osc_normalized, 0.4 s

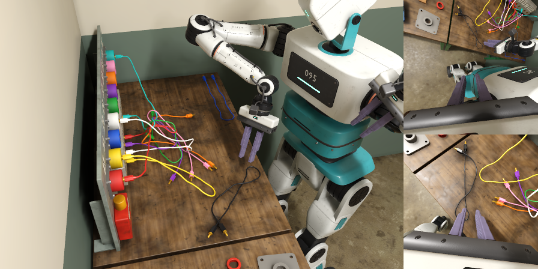R 314 -54 72, 32 14 -94, 39 -92 0, 28. L 164 221 339, 3 -41 -91, 4 -91 41, 28. Base. Camera 896 660 953, -37 -66 -65, -87 49 0

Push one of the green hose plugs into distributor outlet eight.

[0.211, -0.184, 0.131, 0.003, 0.003, -0.655, 0.56, 0.000, 0.000, 0.000, 0.000, 0.000, 0.000, 0.55, 0.000, 0.000, 0.000]
